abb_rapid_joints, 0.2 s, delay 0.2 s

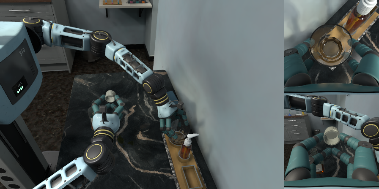R joints 18 42 -25 112 127 -57 19, 418 -39 250, 0 100 0, 100 0 0, 28, tips 19 -21 131, 19 23 131, -19 6 126, -19 -6 126. L joints 81 8 -99 52 83 -38 98, 683 -23 87, 49 -39 -78, -63 -77 -1, 74, tips 19 44 131, 19 -46 131, -19 -39 131, -19 36 131. Torso joints 613. Base. Camera 520 -533 717, 1 76 -65, 100 1 3
T_ROB_R: MoveAbsJ [17.5,41.9,-25.1,112.3,126.7,-57.1,18.7], vmax, fine, tool0;
T_ROB_R: g_MoveTo 28.0;
T_ROB_R: Set_thumb [19.0,-21.5,130.5];
T_ROB_R: Set_index [18.6,22.7,130.6];
T_ROB_R: Set_middle [-18.6,6.0,125.9];
T_ROB_R: Set_ring [-18.6,-6.2,125.9];
T_ROB_L: MoveAbsJ [80.6,8.5,-98.8,51.8,82.8,-37.6,98.2], vmax, fine, tool0;
T_ROB_L: g_MoveTo 73.7;
T_ROB_L: Set_thumb [19.0,43.9,130.8];
T_ROB_L: Set_index [18.6,-46.0,130.8];
T_ROB_L: Set_middle [-18.6,-39.1,131.3];
T_ROB_L: Set_ring [-18.6,35.9,131.2];
Set_torso [612.7];
Set_base [0.0,0.0,0.0];

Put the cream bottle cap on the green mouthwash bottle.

T_ROB_R: g_MoveTo 13.5;
T_ROB_R: Set_thumb [18.9,-6.2,125.6];
T_ROB_R: Set_index [19.6,-2.3,120.6];
T_ROB_R: Set_middle [-18.6,-0.3,122.6];
T_ROB_R: Set_ring [-18.6,-0.3,123.2];
T_ROB_L: MoveAbsJ [81.7,10.1,-99.2,55.0,81.5,-38.0,100.5], vmax, fine, tool0;
T_ROB_L: g_MoveTo 104.1;
T_ROB_L: Set_thumb [19.0,57.1,130.9];
T_ROB_L: Set_index [18.6,-61.8,131.0];
T_ROB_L: Set_middle [-18.6,-57.1,131.4];
T_ROB_L: Set_ring [-18.6,57.3,131.3];
Set_base [-0.2,0.0,0.0];
